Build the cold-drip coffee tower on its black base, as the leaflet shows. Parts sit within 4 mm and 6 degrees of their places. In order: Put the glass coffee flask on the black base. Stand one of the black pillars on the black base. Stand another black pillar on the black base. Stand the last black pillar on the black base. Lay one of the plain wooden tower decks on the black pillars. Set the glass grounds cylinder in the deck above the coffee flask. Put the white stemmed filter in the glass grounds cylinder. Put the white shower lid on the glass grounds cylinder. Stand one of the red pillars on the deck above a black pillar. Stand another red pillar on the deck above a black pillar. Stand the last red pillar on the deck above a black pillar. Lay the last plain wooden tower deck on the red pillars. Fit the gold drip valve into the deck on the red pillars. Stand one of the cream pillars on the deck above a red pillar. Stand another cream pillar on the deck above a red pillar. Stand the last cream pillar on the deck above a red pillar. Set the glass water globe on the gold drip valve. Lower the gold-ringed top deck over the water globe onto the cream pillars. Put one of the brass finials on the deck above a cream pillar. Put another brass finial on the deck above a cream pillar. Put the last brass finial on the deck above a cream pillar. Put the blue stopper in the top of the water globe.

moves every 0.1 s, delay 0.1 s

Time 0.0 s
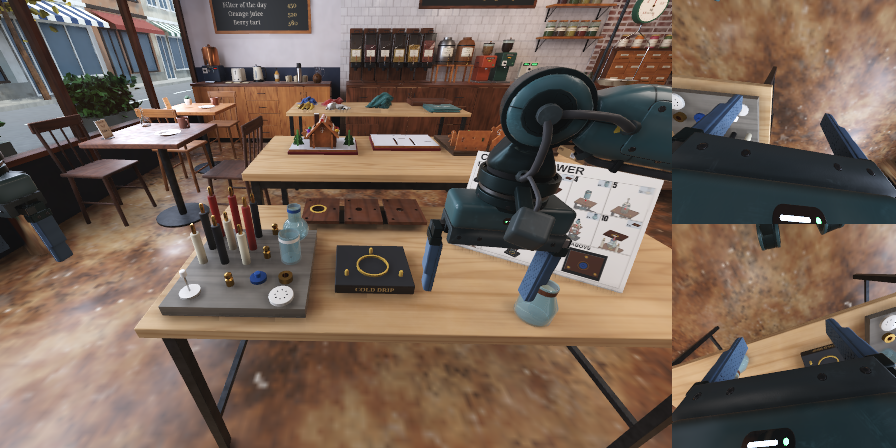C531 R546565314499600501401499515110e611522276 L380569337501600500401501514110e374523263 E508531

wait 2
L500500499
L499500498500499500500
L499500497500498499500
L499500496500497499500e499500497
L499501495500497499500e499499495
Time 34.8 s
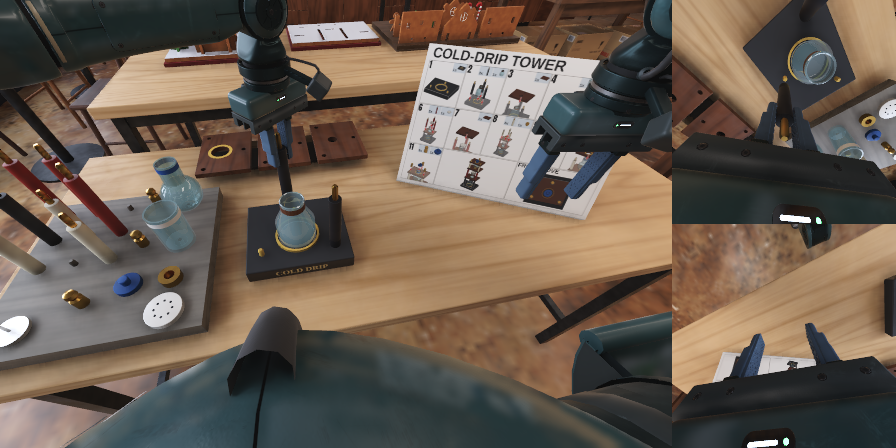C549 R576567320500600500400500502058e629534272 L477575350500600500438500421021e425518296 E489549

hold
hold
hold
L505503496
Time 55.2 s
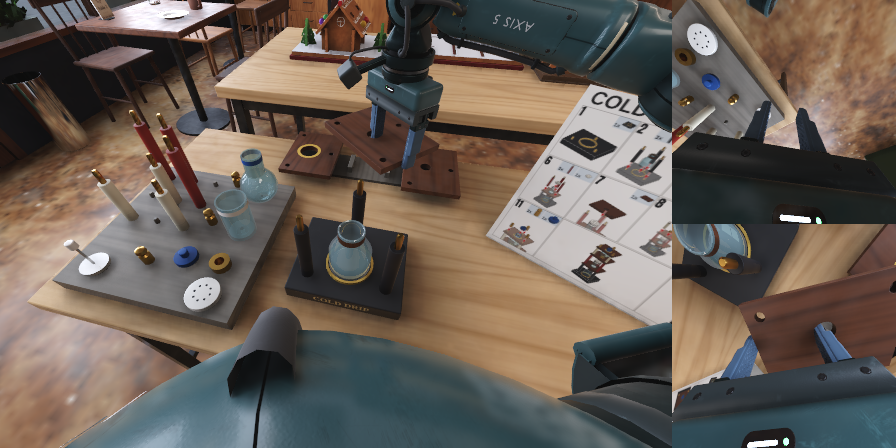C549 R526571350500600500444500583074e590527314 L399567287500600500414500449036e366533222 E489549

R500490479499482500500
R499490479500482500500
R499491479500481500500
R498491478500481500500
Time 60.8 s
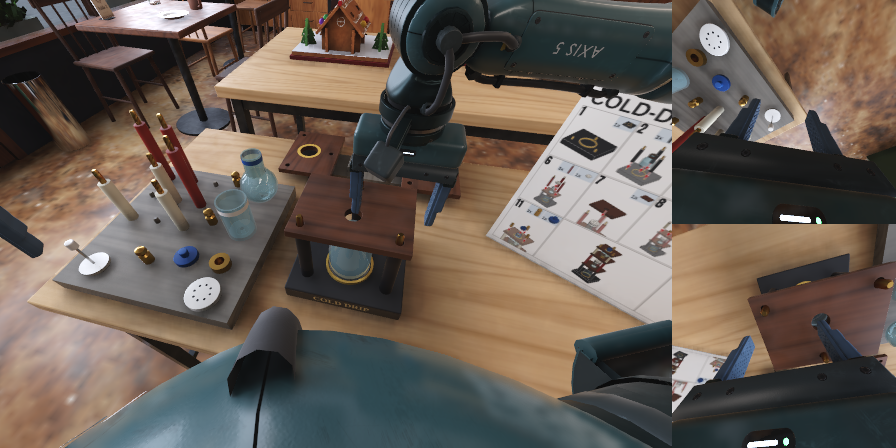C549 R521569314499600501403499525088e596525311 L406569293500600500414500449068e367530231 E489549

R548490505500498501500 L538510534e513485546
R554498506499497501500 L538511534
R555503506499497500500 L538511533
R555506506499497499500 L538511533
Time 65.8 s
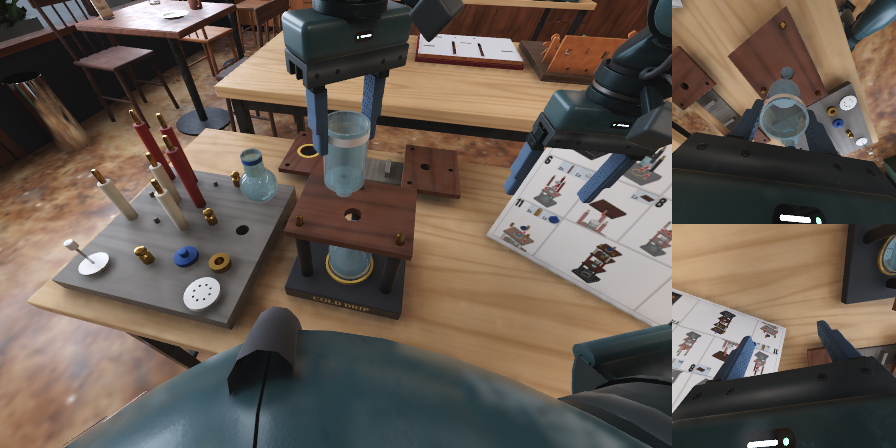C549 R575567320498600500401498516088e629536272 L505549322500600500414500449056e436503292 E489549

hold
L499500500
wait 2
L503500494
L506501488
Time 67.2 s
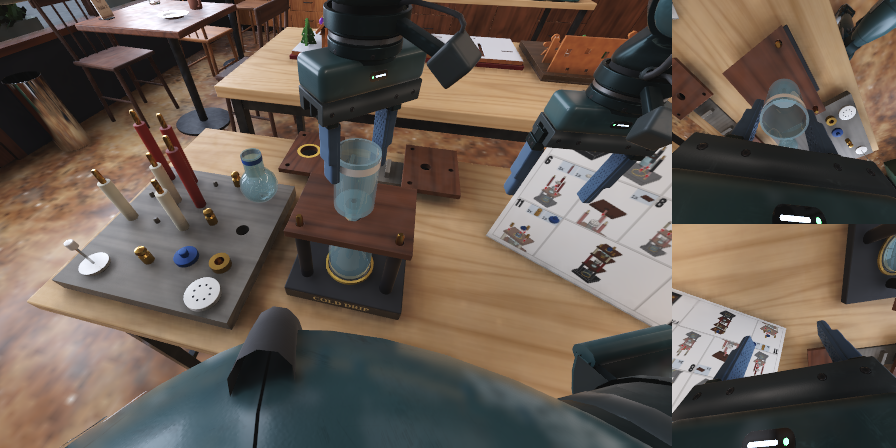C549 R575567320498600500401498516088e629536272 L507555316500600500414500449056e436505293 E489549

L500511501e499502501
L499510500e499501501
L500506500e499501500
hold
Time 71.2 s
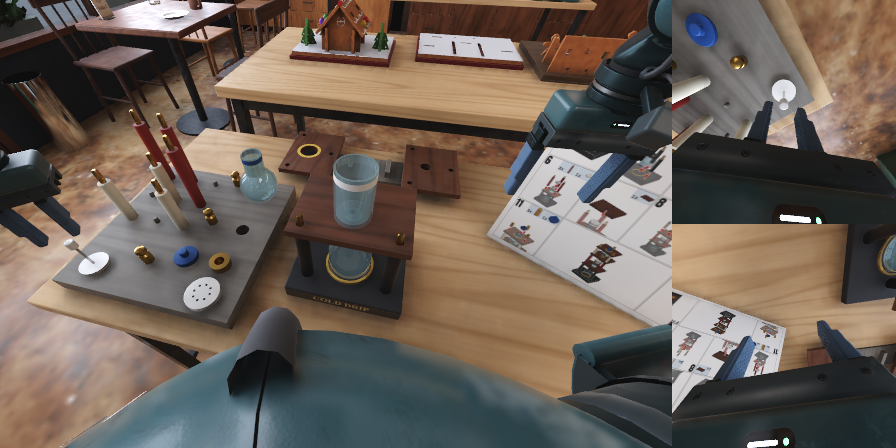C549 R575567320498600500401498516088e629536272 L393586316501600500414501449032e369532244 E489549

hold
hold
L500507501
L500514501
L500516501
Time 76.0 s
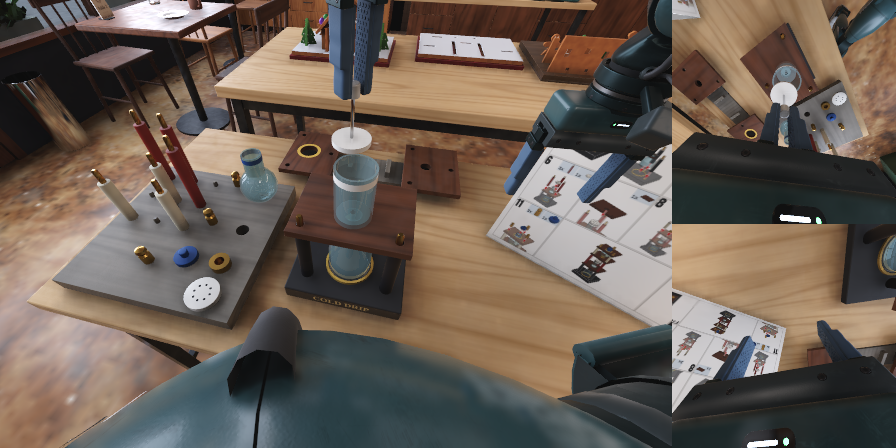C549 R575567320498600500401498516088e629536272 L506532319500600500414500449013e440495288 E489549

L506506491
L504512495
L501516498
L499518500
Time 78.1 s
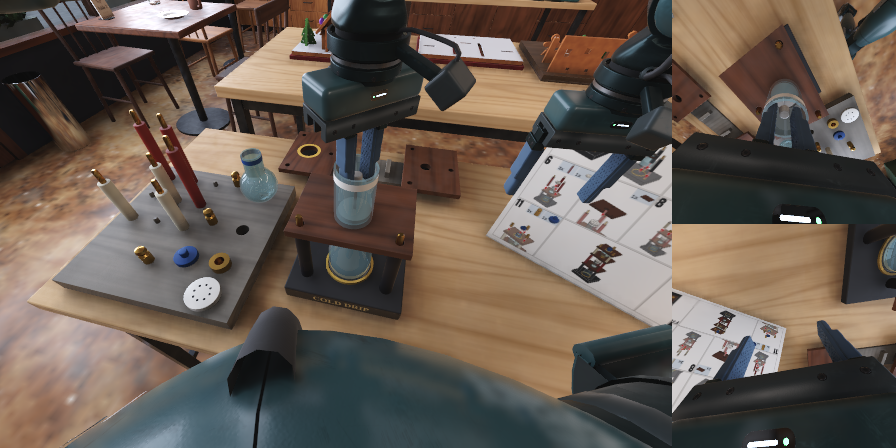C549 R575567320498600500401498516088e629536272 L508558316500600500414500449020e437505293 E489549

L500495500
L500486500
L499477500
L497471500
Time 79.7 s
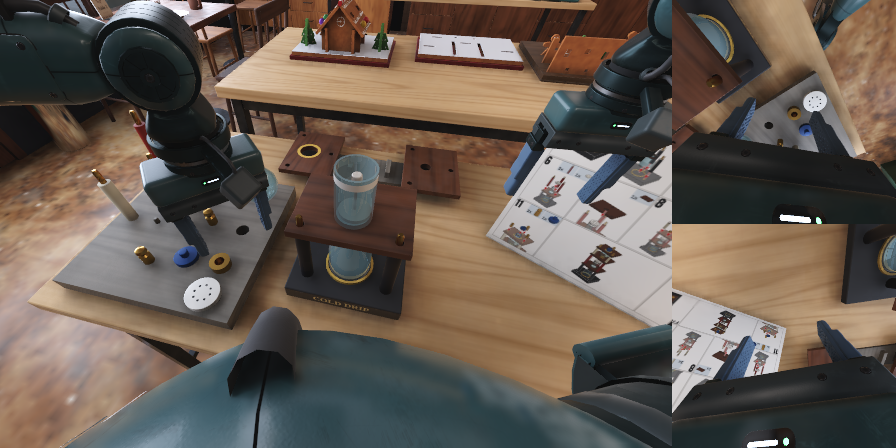C549 R575567320498600500401498516088e629536272 L465577306500600500414500449076e397515281 E489549

L465541491e472520479
L466542491e475522479
L471538493e480520482
L478530494
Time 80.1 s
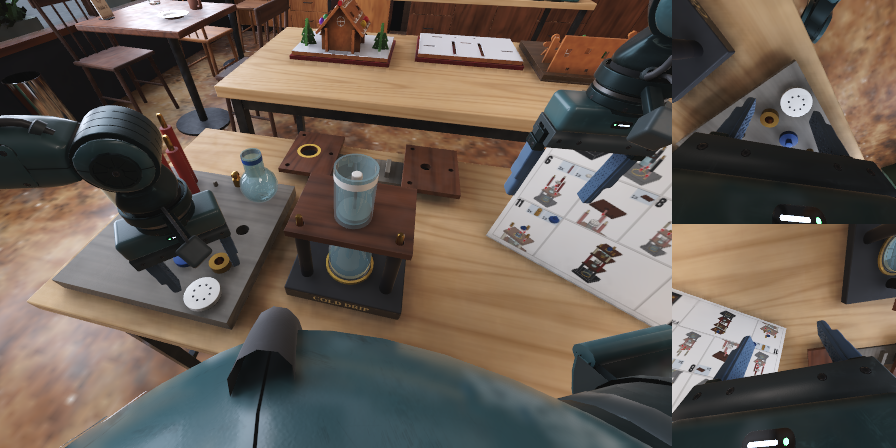C549 R575567320498600500401498516088e629536272 L450595303500600500414500449076e385524273 E489549

L486519496
L494508498
L499502500500501500500
hold
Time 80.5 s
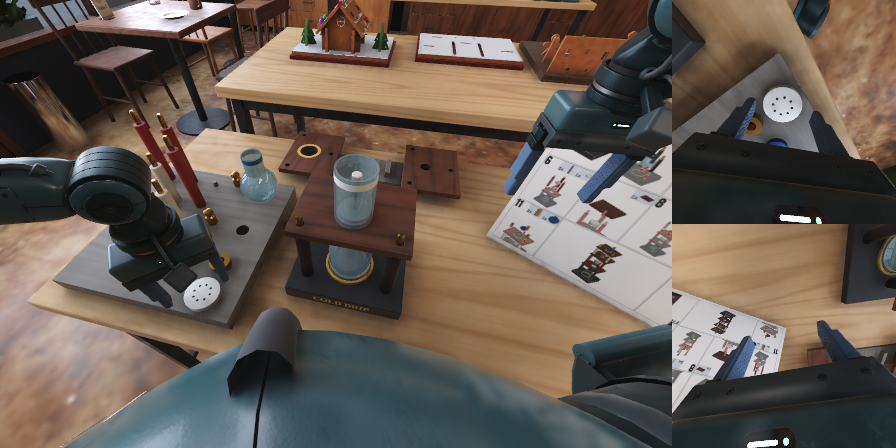C549 R575567320498600500401498516088e629536272 L445602301500600500414500449076e381529268 E489549

hold
hold
L501506501
L501512502
L500514502
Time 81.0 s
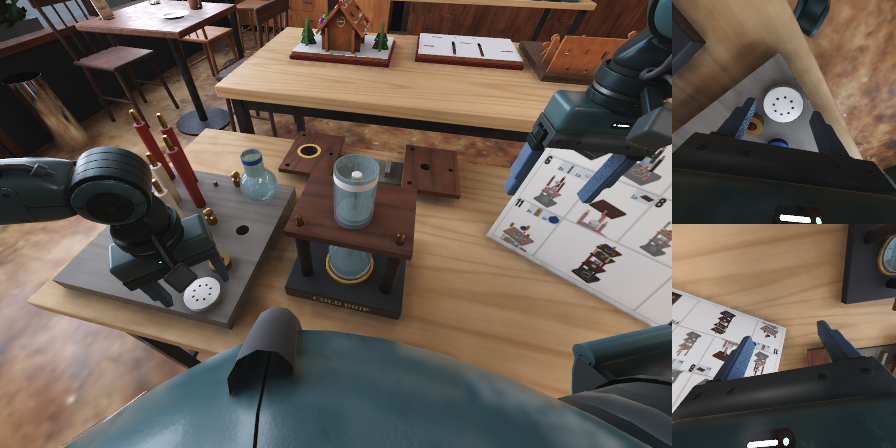C549 R575567320498600500401498516088e629536272 L446603302500600500414500449076e381529269 E489549

L500512501
L500507500
hold
L500501499500500500477
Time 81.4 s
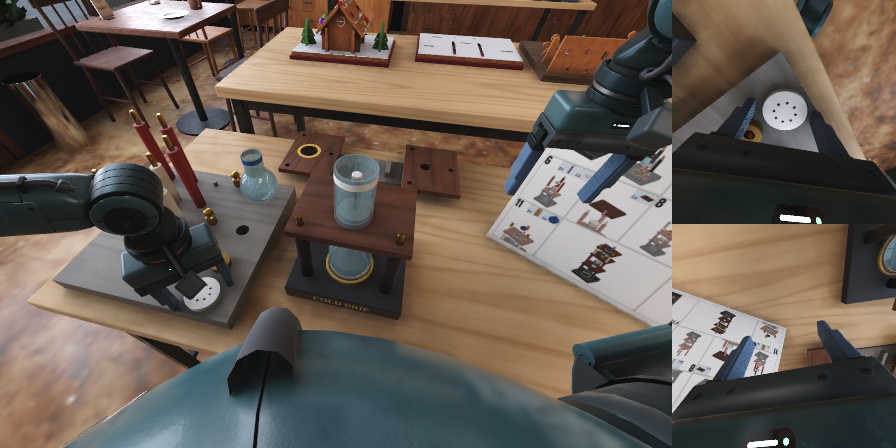C549 R575567320498600500401498516088e629536272 L446607302500600500414500450076e381532270 E489549

hold
hold
L500501500
hold
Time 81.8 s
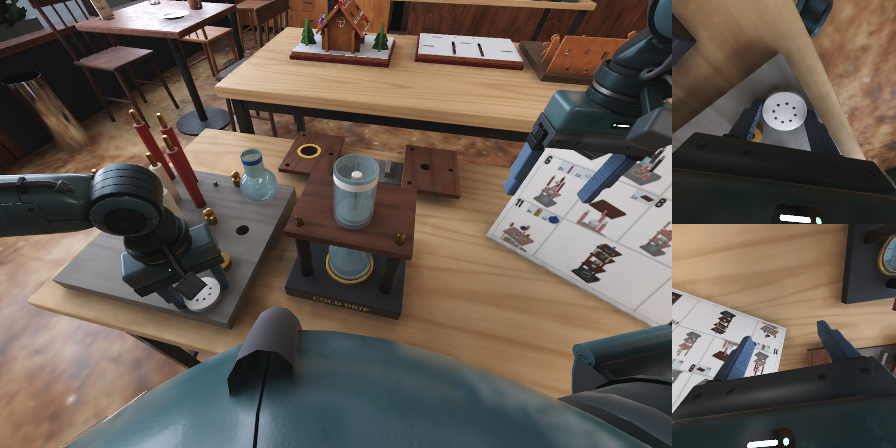C549 R575567320498600500401498516088e629536272 L446607302500600500414500450057e381532270 E489549

hold
L500499500500499500496
L500490500
L502477501500500500500
L509463504e504481502
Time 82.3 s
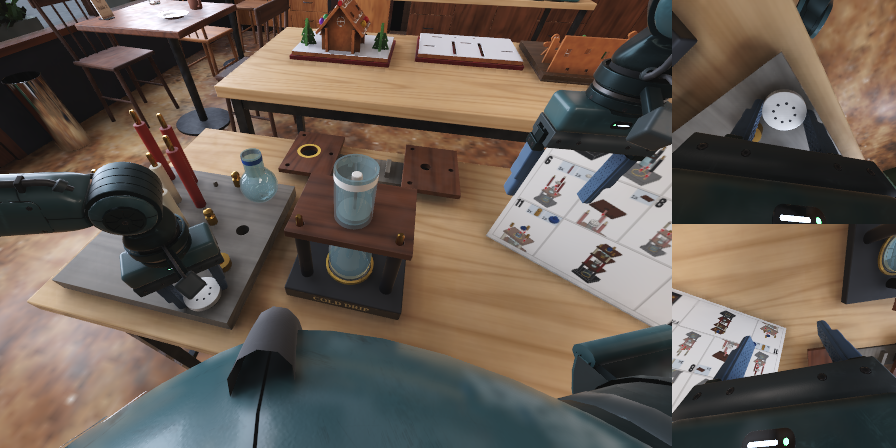C549 R575567320498600500401498516088e629536272 L446606302500600500414500449057e381531269 E489549

L517454506e511474508
L524451508
L528453509
L531455510
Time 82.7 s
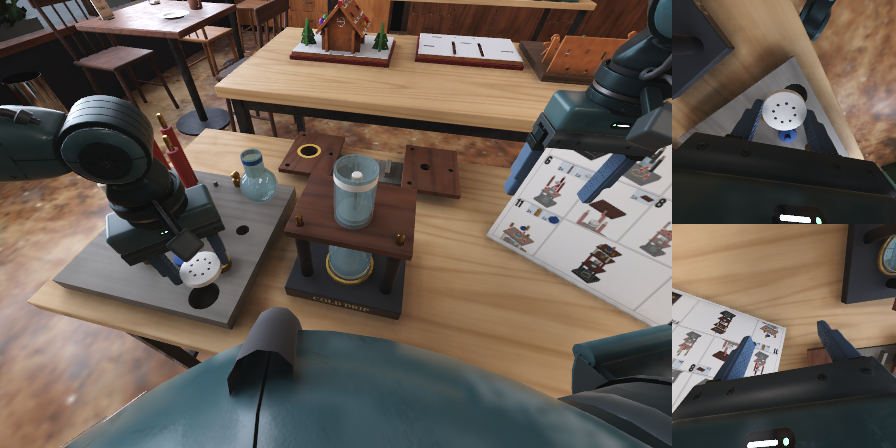C549 R575567320498600500401498516088e629536272 L452588304500600500414500449057e385522272 E489549

L532457511
L534459511
L536460512e533476516
L538462513e537476515
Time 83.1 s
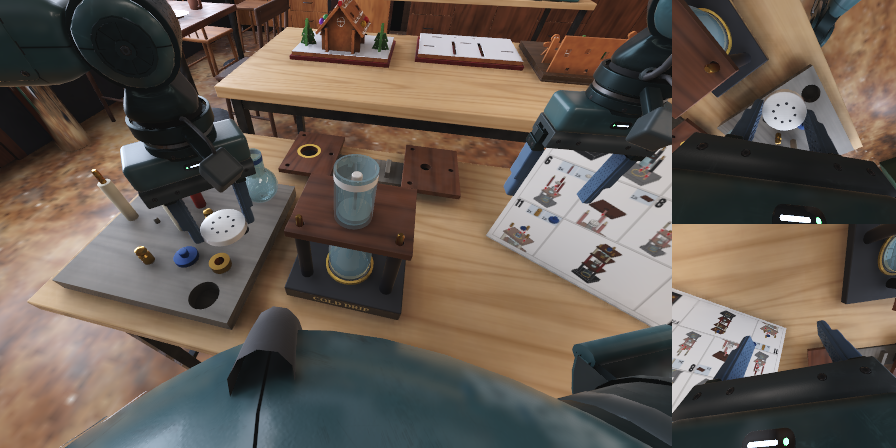C549 R575567320498600500401498516088e629536272 L466569308500600500414500449057e397512280 E489549

L539464513e539479514
L541467513e541482513
L543469514
L546475515
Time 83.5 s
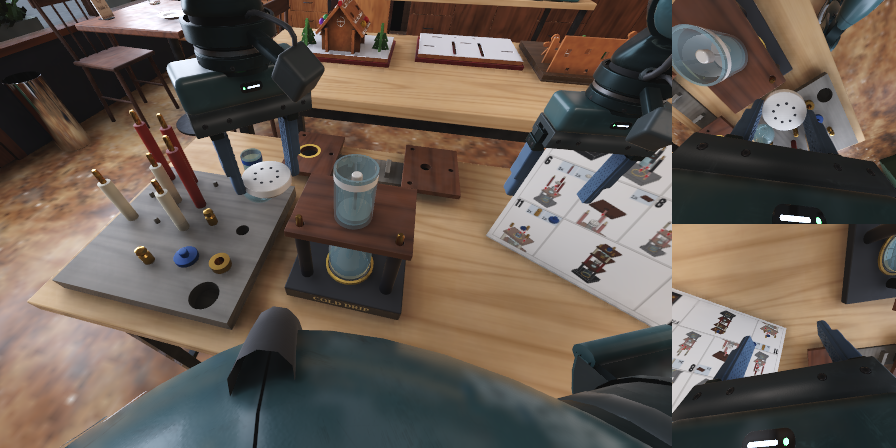C549 R575567320498600500401498516088e629536272 L483553314500600499414500449057e414503286 E489549

L546481515
L540490513501500500500
L529497510
L515500506
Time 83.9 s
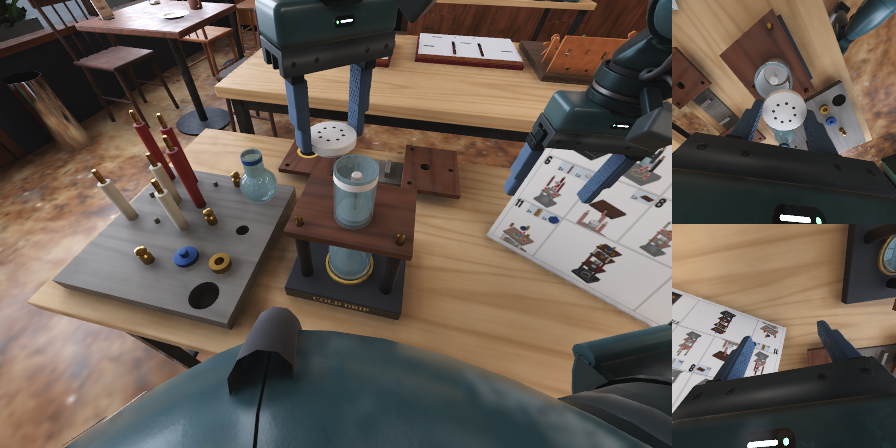C549 R575567320498600500401498516088e629536272 L502545319500600499414499450057e433500290 E489549

L505500502
L500500500
hold
hold
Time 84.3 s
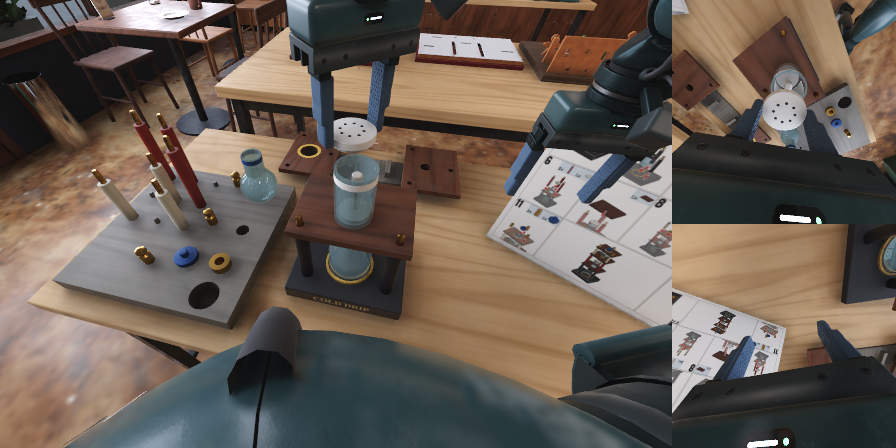C549 R575567320498600500401498516088e629536272 L506545321500600500414500449057e438500291 E489549

L502500495
L504501490
L504503489e500495497
L503506491501500500500e500496498
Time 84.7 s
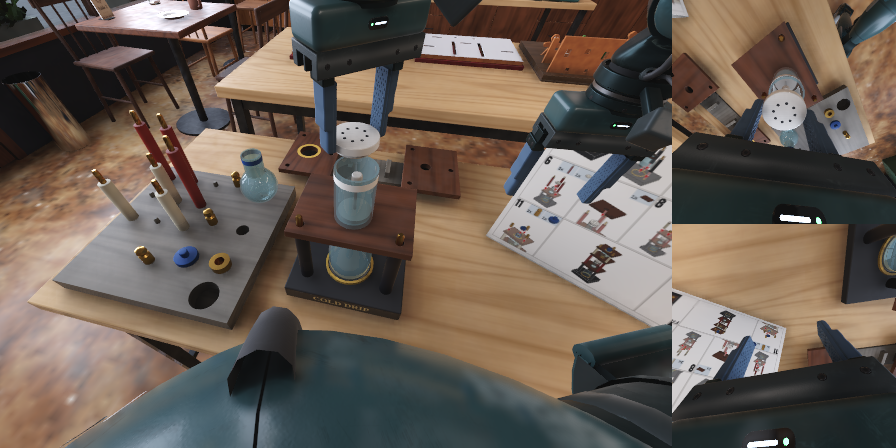C549 R575567320498600500401498516088e629536272 L507545318500600500414500449057e438500291 E489549

L502508495
L501509498
L500510500
L500510500
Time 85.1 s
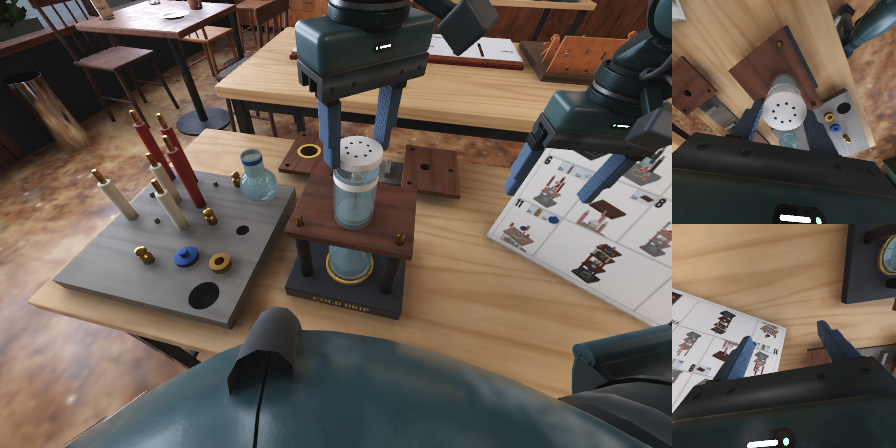C549 R575567320498600500401498516088e629536272 L508549316500600501414500449057e437500291 E489549

L500509500
L500508501
L500506501
hold
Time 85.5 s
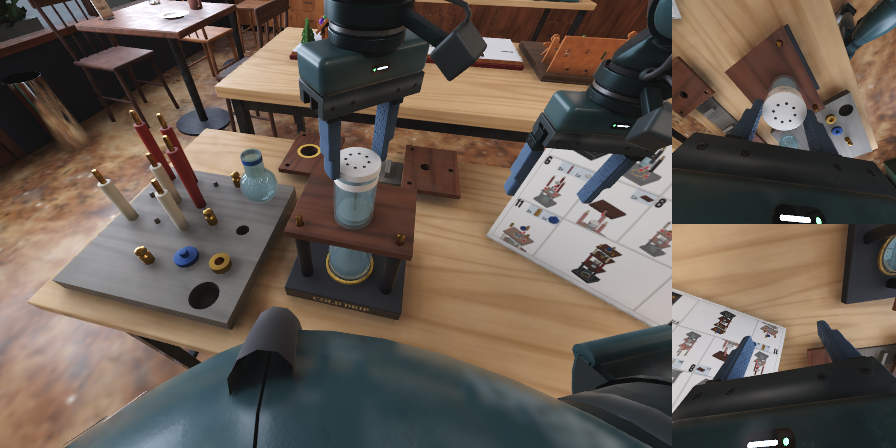C549 R575567320498600500401498516088e629536272 L508553317500600501414500449057e437501292 E489549

hold
L500500500
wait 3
L500500500500500500513
hold
hold
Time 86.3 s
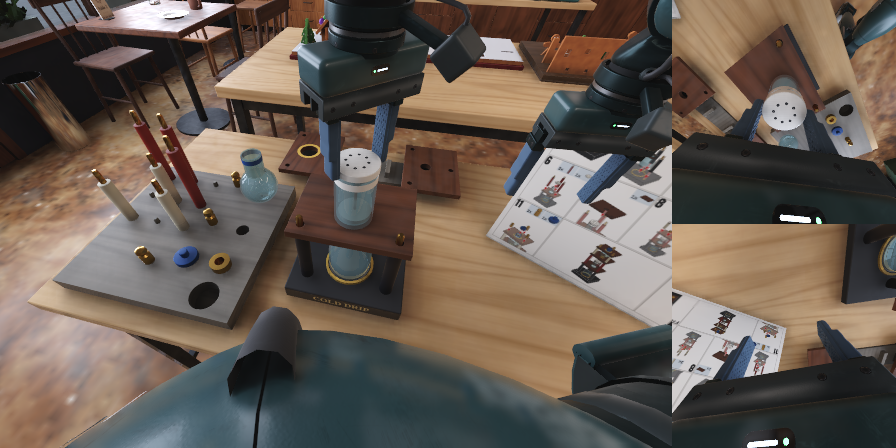C549 R575567320498600500401498516088e629536272 L508553317500600501414500449059e437502292 E489549

hold
L500497500
L499488500
L494482503500500500472
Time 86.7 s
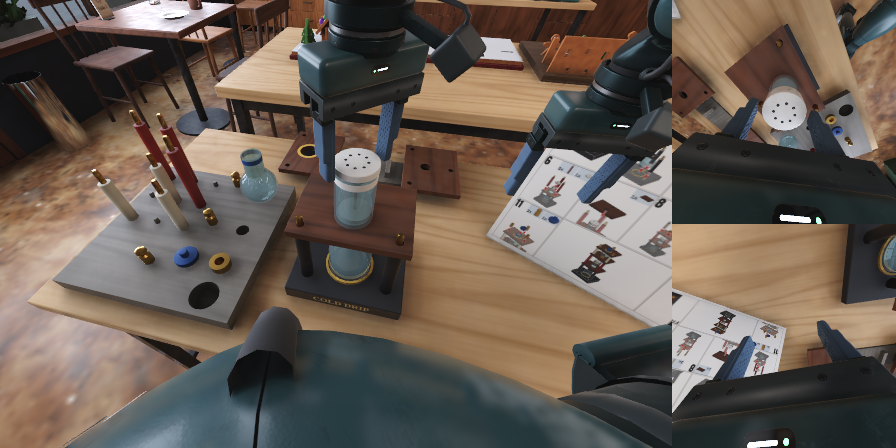C549 R575567320498600500401498516088e629536272 L508552317500600501414500449070e437501292 E489549

L482481509
L470487514
L460495519
L455503521
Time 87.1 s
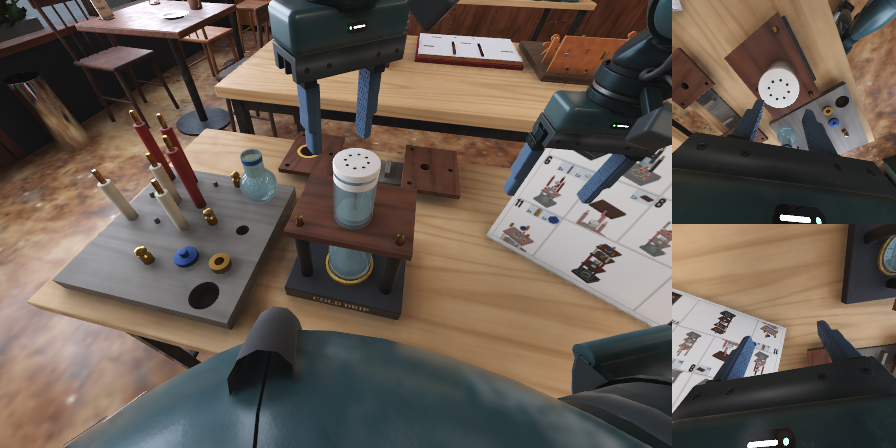C549 R575567320498600500401498516088e629536272 L501545320500600501414501449050e432500290 E489549

L454507522e470508496
L454510522e472508495
L454511522e473510495
L454512522e475511495
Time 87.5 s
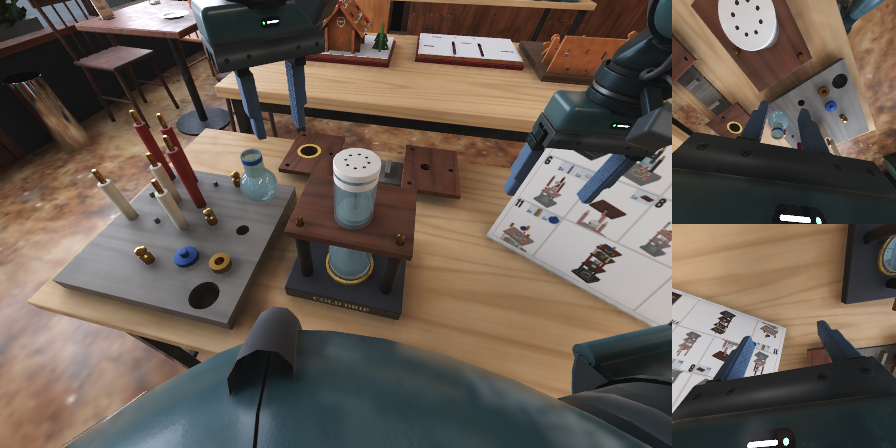C549 R575567320498600500401498516088e629536272 L481548329500600501414501449042e419504289 E489549

L455513522499500501500
L455513521
L454513521
L454513522
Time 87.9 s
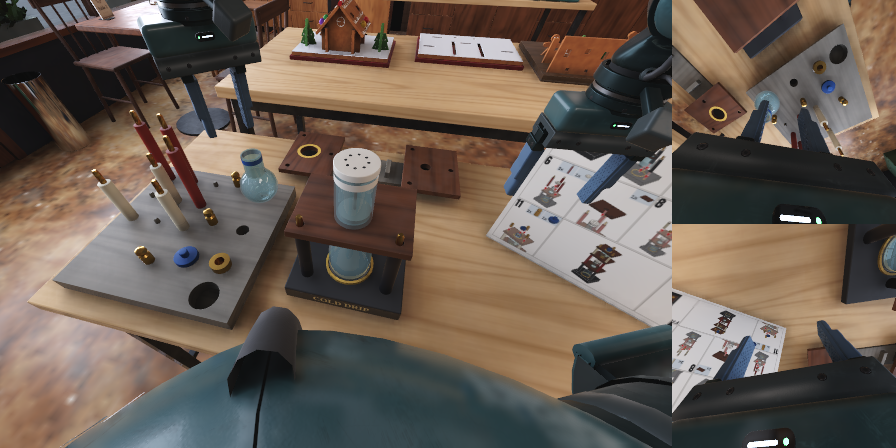C549 R575567320498600500401498516088e629536272 L462553339500600500414500449042e409509287 E489549

L455513522
L456512522
L455511521e492507498
L459510519500500500500
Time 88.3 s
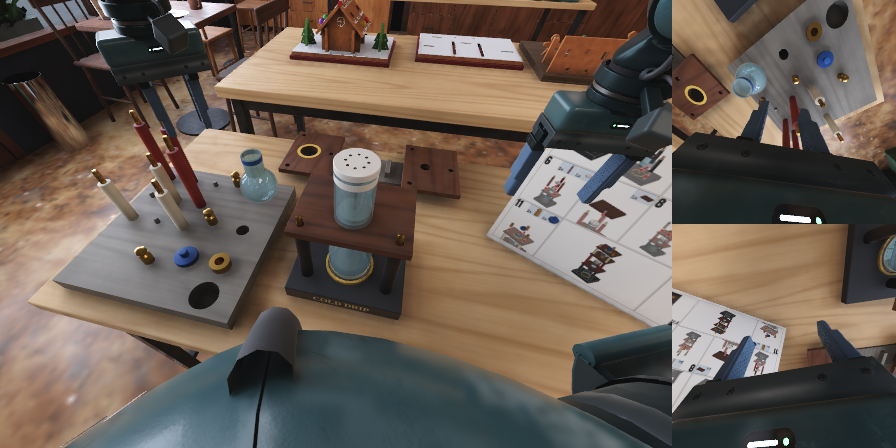C549 R575567320498600500401498516088e629536272 L442559348500600500414500449042e403515285 E489549

L467507515
L478505510
L490502505
hold
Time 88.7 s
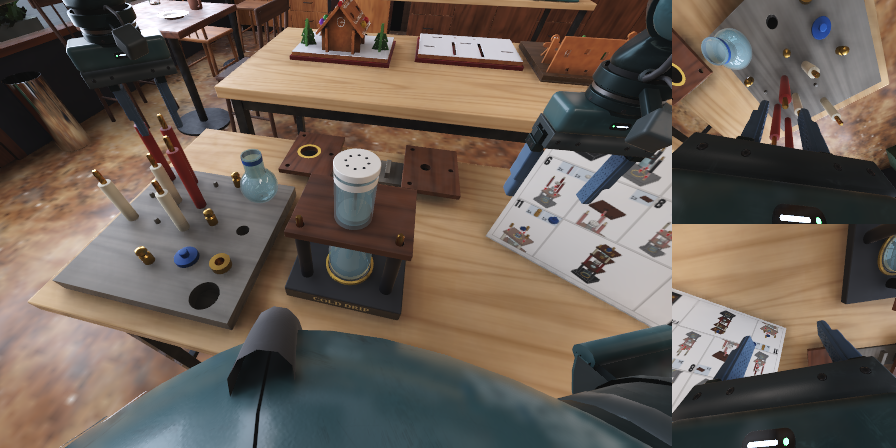C549 R575567320498600500401498516088e629536272 L428562355500600500414500449042e401517285 E489549

hold
hold
hold
L502510499
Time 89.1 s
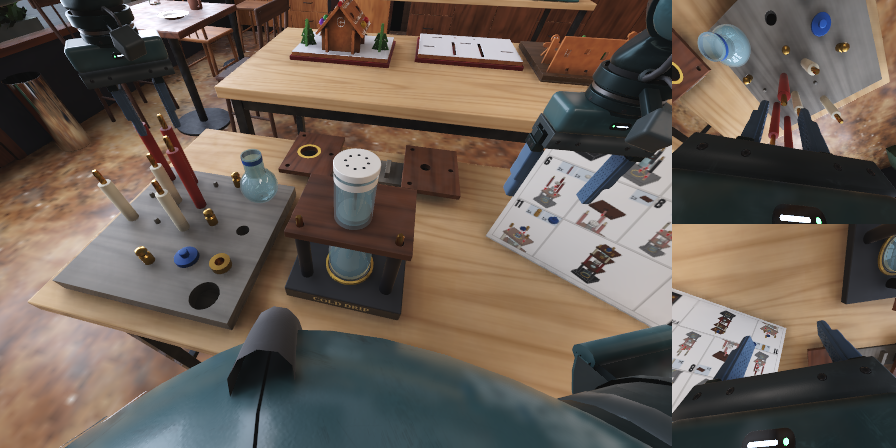C549 R575567320498600500401498516088e629536272 L427562355500600500414500449042e401518286 E489549

L503522498
L501532499
L500534500
L500529500e497509500
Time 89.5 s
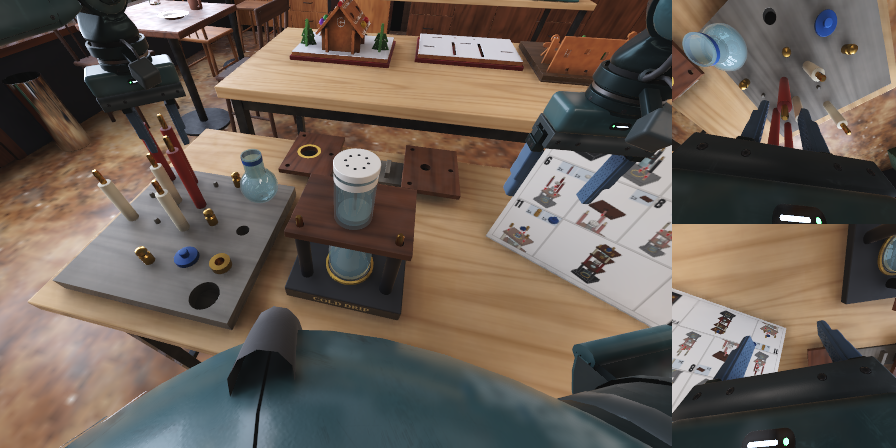C549 R575567320498600500401498516088e629536272 L428572355500600500414500449042e400521286 E489549

L500520500
L501510500
hold
hold
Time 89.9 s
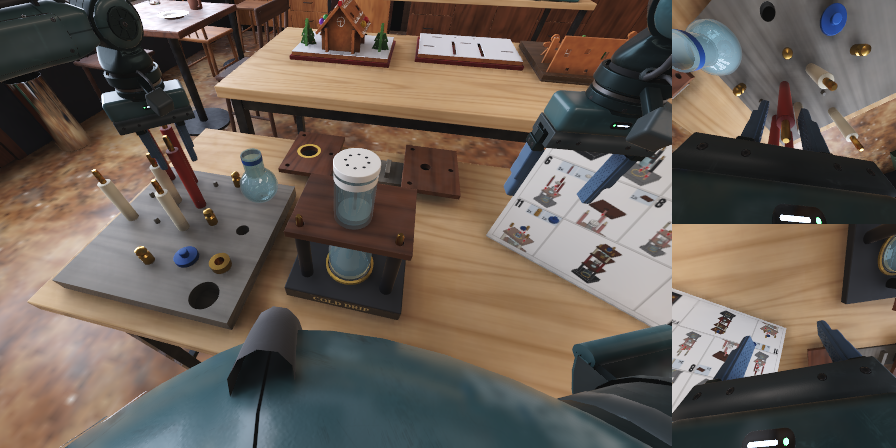C549 R575567320498600500401498516088e629536272 L428580355500600500414500449042e399524286 E489549

L500499500500500500475
hold
hold
L500500500
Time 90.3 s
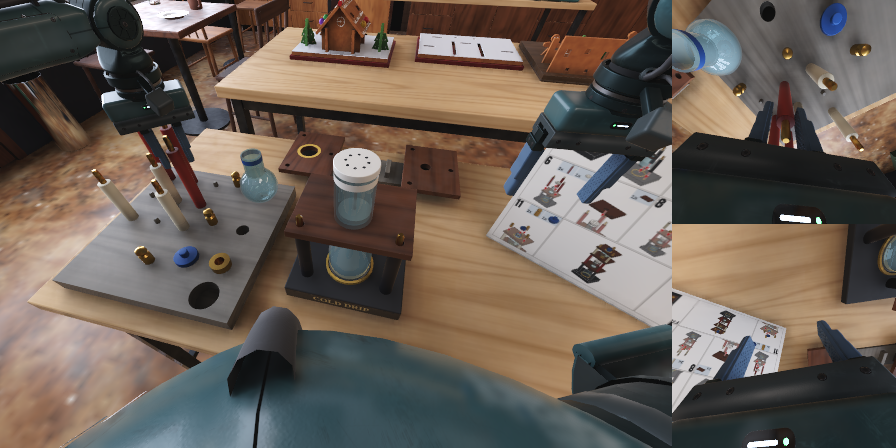C549 R575567320498600500401498516088e629536272 L428579355500600500414500449026e399524286 E489549

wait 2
L500499500
L500491500
L501481499
L507471495
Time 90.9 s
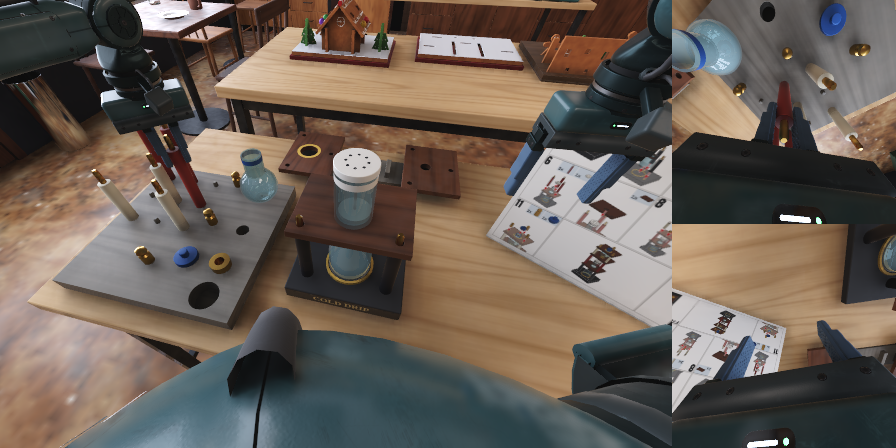C549 R575567320498600500401498516088e629536272 L428578355500600500414500449021e399524286 E489549

L516466490
L527470484
L535477479
L539485476e504487498
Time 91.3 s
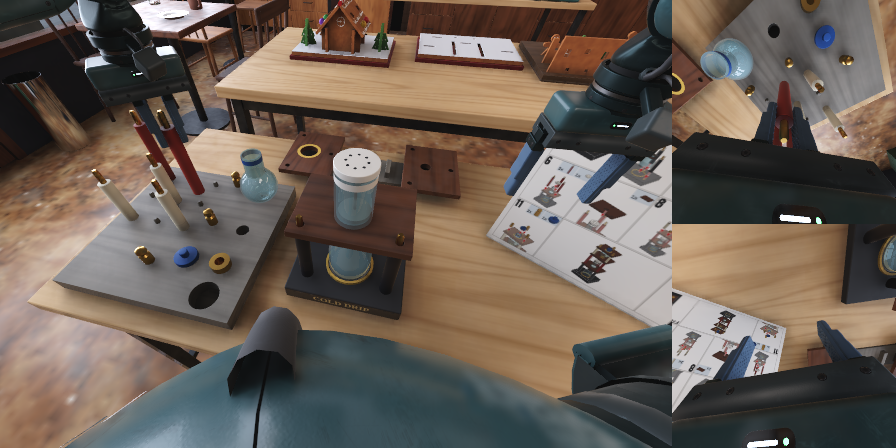C549 R575567320498600500401498516088e629536272 L435565351500600500414500449021e400518285 E489549

L541490475e506487499
L541494475
L540496476
L532498480
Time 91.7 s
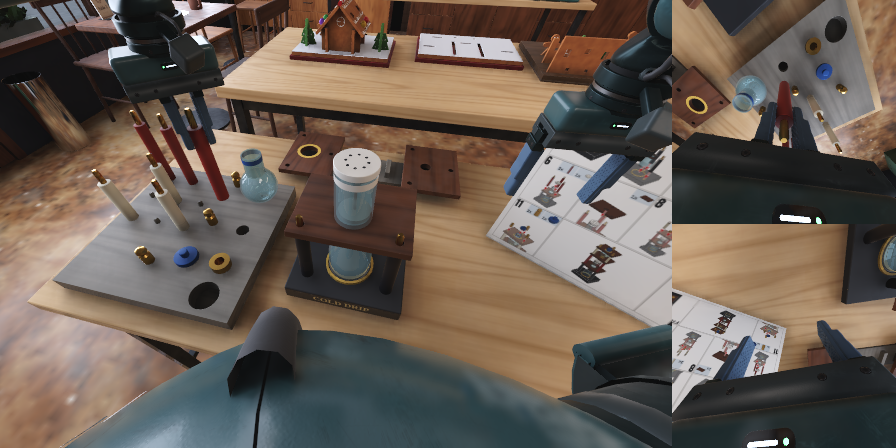C549 R575567320498600500401498516088e629536272 L452561340499600500414499449021e402513284 E489549

L523499485
L512500493
L504500498
hold
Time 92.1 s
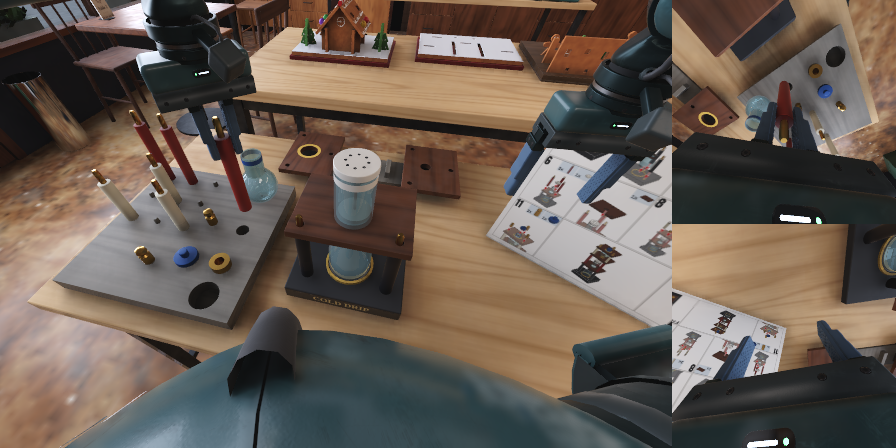C549 R575567320498600500401498516088e629536272 L462560334499600500414499449021e405512286 E489549

hold
B502501495
B506504481
B512508463
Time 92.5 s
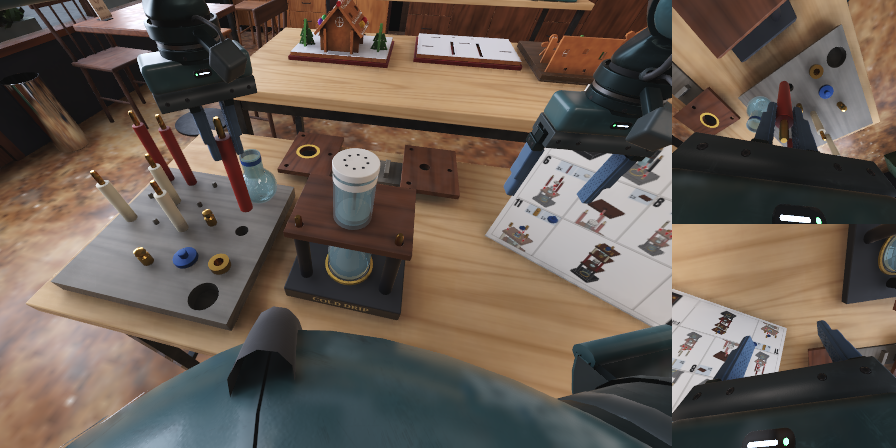C549 R575567320498600500401498516088e629536272 L462560334500600500414500449021e405512285 E489549

B517511449
B519511445
B517510450
B512507464
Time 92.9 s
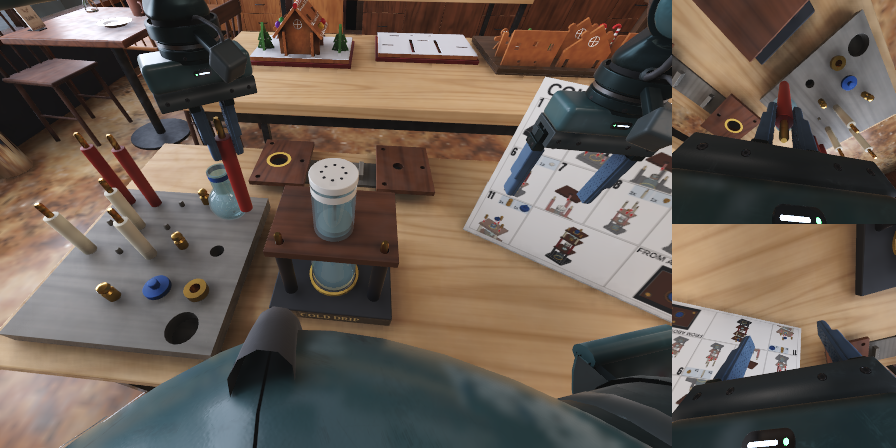C549 R575567320498600500401498516088e629536273 L462560334500600500414500449021e405512283 E489549

B506504482
hold
hold
hold
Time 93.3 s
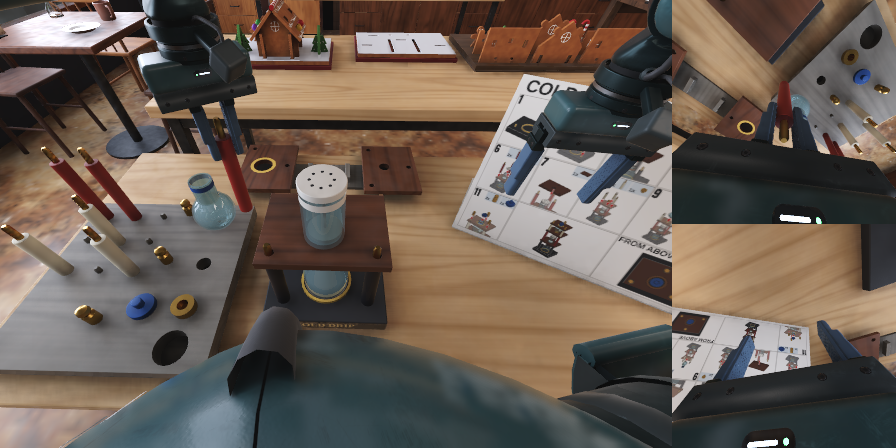C549 R575567320498600500401498516088e629536272 L462560334500600500414499449021e405512286 E489549

hold
hold
L509495503
L520490506
L533485509
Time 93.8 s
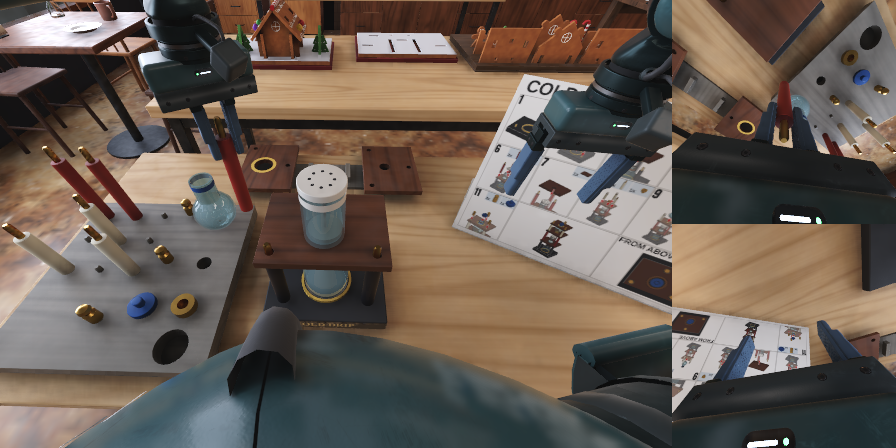C549 R575567320498600500401498516088e629536272 L463559334500600500414500449021e406512286 E489549

L541481510
L546480507
L548481502e543488508
L548482495e541487504
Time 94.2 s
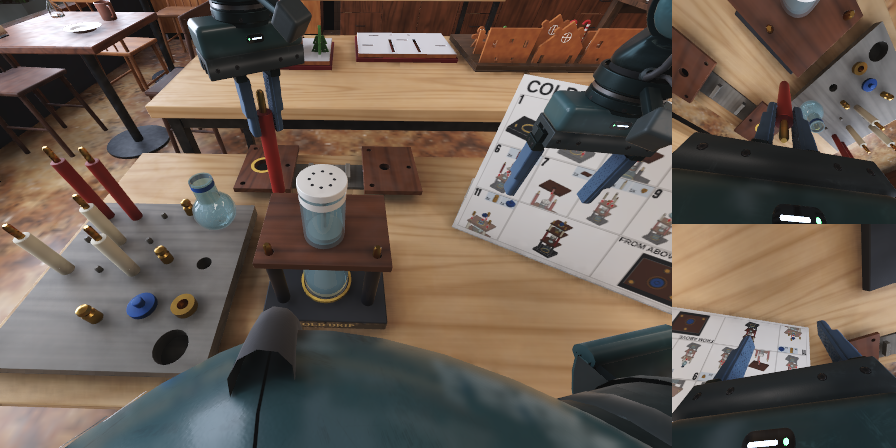C549 R575567320498600500401498516088e629536272 L480552337499600499414499449021e422508292 E489549

L547483487e537488501
L543484477
L538485469
L531487462
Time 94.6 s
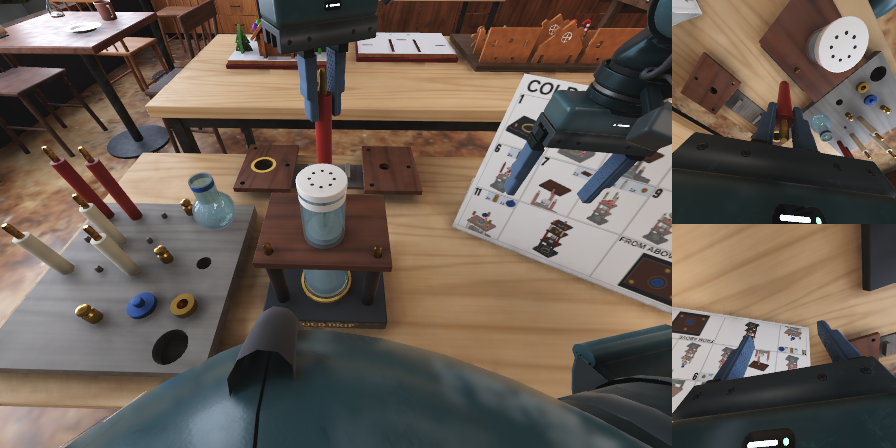C549 R575567320498600500401498516088e629536272 L499544332499600500414499449021e437503292 E489549

L525488457
L519489454e502484491
L514491453e499484490
L508494461e497488492
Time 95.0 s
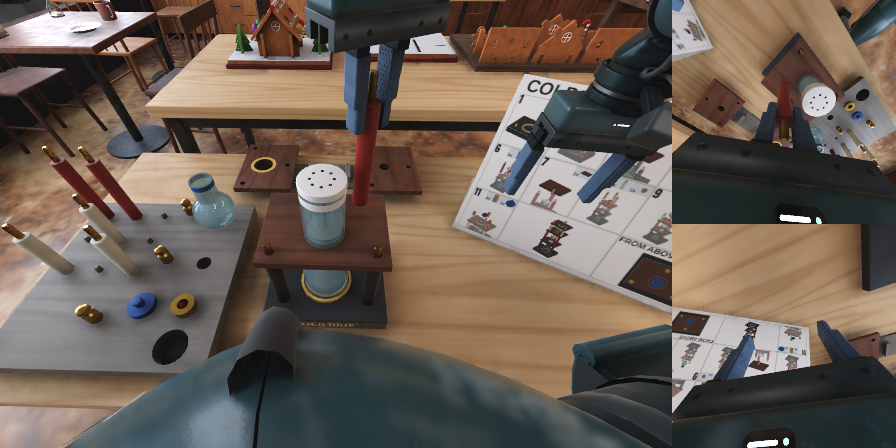C549 R575567320498600500401498516088e629536272 L511539314499600500414499449021e441497290 E489549

L504497472
L501499485
hold
hold
